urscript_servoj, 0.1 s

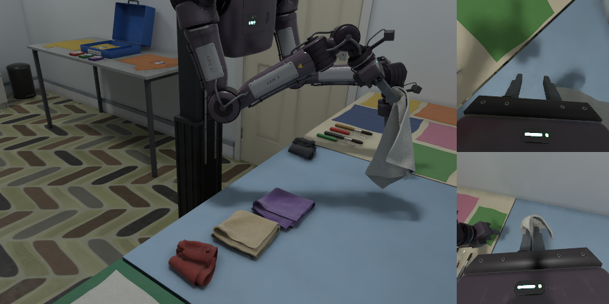R joints 17 0 -32 111 -4 -80 19, 558 33 1119, 65 28 -70, 36 -93 -4, 4. L joints 15 -1 15 89 -58 -91 88, 538 251 926, 21 0 -98, 69 -71 15, 44. Torso joints 861. Base. Camera 784 -1006 1425, -54 72 -45, 80 61 2
servoj([0.2939, -0.0037, -0.5603, 1.9350, -0.0651, -1.4040, 0.3243]) # right
rq_move(246) # right
servoj([0.2536, -0.0107, 0.2637, 1.5499, -1.0141, -1.5945, 1.5337]) # left
rq_move(153) # left
set_torso([0.861])
set_base([0.000, 0.000, 0.0000])

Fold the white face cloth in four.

servoj([0.3451, -0.0694, -0.5587, 1.8286, -0.1005, -1.3699, 0.2839]) # right
rq_move(242) # right
set_base([0.000, 0.000, 0.0003])
